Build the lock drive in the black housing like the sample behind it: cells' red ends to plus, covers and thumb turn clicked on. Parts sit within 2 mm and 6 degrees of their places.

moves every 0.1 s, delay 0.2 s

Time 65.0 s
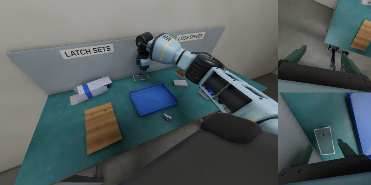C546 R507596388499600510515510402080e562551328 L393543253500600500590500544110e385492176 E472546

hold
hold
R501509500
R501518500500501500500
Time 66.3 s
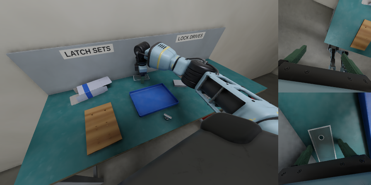C546 R505607388499600510514510401079e560555328 L393543253500600500590500544110e385492176 E472546

hold
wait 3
R500490500
R501480500
R508472499
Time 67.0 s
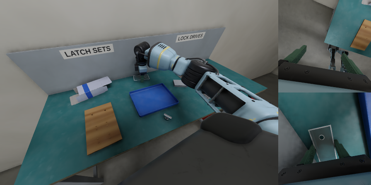C546 R505607388499600510514510401058e560555328 L393543253500600500590500544110e385492176 E472546

R518471496500499500500
R534476493
R548484490500498500500
R557491489499497500500
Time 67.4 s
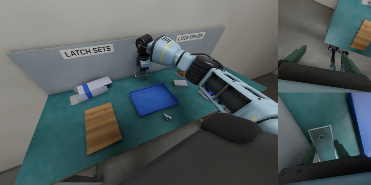C546 R509596387499599510515510402058e565551328 L393543253500600500590500544110e385492176 E472546

R560495488499497500500
R560498488499497500500
R560500487499497500500
R561501487499497500500
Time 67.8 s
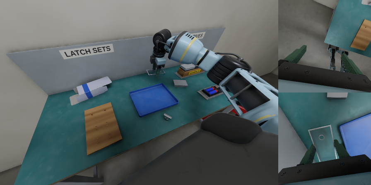C546 R532591382498599510518510402058e588551324 L393543253500600500590500544110e385492176 E472546

R561500488500497500500
R561500488500496500500
R560500488500496499500
R560500488499497499500
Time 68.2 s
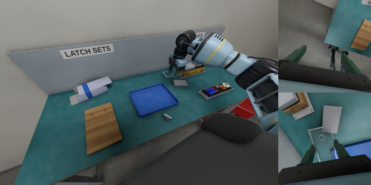C546 R559591376497599510523510403058e610550313 L393543253500600500590500544110e385492176 E472546

R561500488499497500500
R561500488500496500500
R561500487500497500500
R560501487500497500500
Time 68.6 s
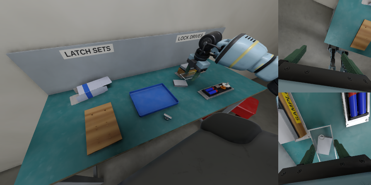C546 R582591372497600509528510404058e626547299 L393543253500600500590500544110e385492176 E472546

R559501488500497500500
R556503489
R551504490500499499500
R543507491500499499500e508496485
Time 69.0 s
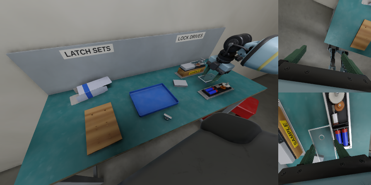C546 R612591365497599510533510406058e636542285 L393543253500600500590500544110e385492176 E472546

R534508493e505499490
R524510496e503500494
R515511497
R506506499
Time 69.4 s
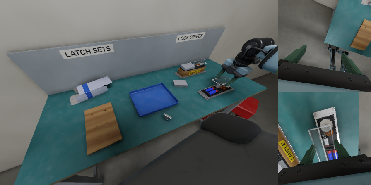C546 R631594361497599510534510407058e639539278 L393543253500600500590500544110e385492176 E472546

R501502499
hold
R500500500
hold
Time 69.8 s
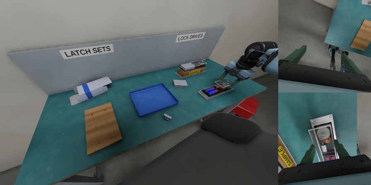C546 R635597360497600510534510407058e640539277 L393543253500600500590500544110e385492176 E472546

R501501500
R502502500
R502503500
R501504500
R500506500
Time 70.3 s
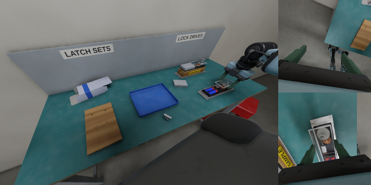C546 R636598360497600510534510407058e640539277 L393543253500600500590500544110e385492176 E472546

R500506499
R500505500
R500504500
R499503500
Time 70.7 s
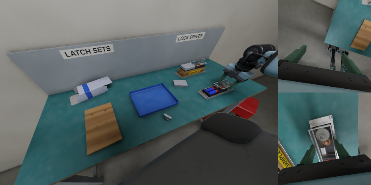C546 R636600360497600509534510407058e640539277 L393543253500600500590500544110e385492176 E472546

R500501500
hold
hold
R500502500
R500504500
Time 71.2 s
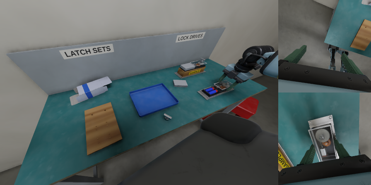C546 R636601360497600510534510407058e640539277 L393543253500600500590500544110e385492176 E472546

R500504500
R500503500500499500510
hold
R500501500500500500500
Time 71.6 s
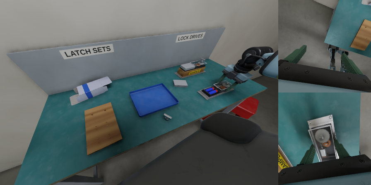C546 R636602360497600509534510407058e639539278 L393543253500600500590500544110e385492176 E472546

hold
R500498500
R500491499497500499500
R500484498495500498494
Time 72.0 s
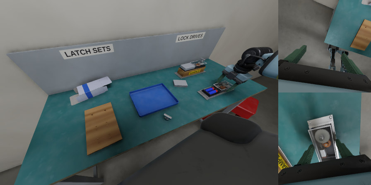C546 R636603360497600509535510407068e639540278 L393543253500600500590500544110e385492176 E472546

R500488500494500498500
R501496501494500499500
R500500501496500499500
hold
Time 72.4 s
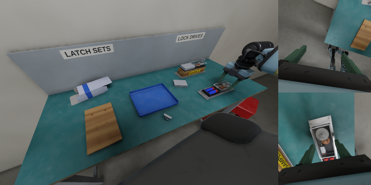C546 R636598360499600503535504406062e638540280 L393543253500600500590500544110e385492176 E472546

hold
R500500500500500500460
R500500500500500500460
R500500500500500500460
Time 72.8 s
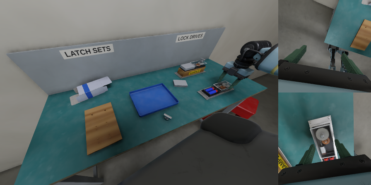C546 R636598360500600500535500406062e637541282 L393543253500600500590500544110e385492176 E472546

R500500500500500500460
R500500500500500500471
hold
hold
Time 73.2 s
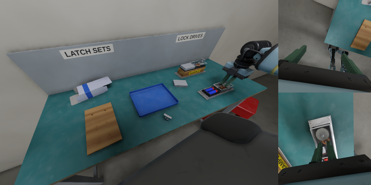C546 R636598360500600500535500406008e637541282 L393543253500600500590500544110e385492176 E472546

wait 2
R500503500
R500507500
R500510500
R500514500
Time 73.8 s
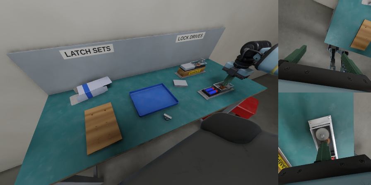C546 R636599360500600500535500406000e637541282 L393543253500600500590500544110e385492176 E472546

R500519500
R501523500
R501523500
hold
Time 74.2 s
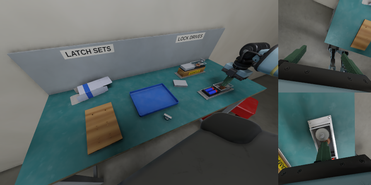C546 R636600360500600501535501406000e638541283 L393543253500600500590500544110e386492177 E472546

hold
R500514501
R499504501498500500500
R492493502499502500500
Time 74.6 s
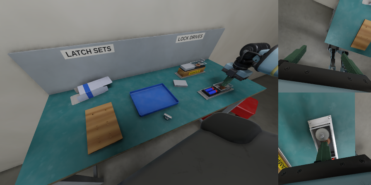C546 R636600361500600502535502406000e638541283 L393544253500600500590500544110e386492177 E472546

R481483504500504500540
R464482507500507500540
R450490510500510500540
R443496512500513500540
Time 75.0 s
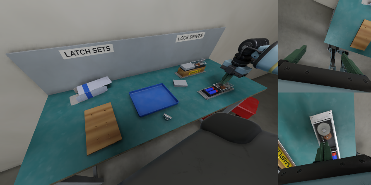C546 R630595361500600500531500405009e637541283 L393543253500600500590500544110e385492176 E472546

R441498512500515500540
R440500512500515500535
R440501511500515501500e479508527
R445502511500513501500e477504527
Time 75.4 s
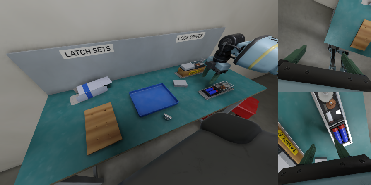C546 R605593366500600500511500401066e632544292 L393543253500600500590500544110e385492176 E472546

R450503510500510500500e476506525
R458506508500507500500e479507520
R466509506500504500500
R477511505
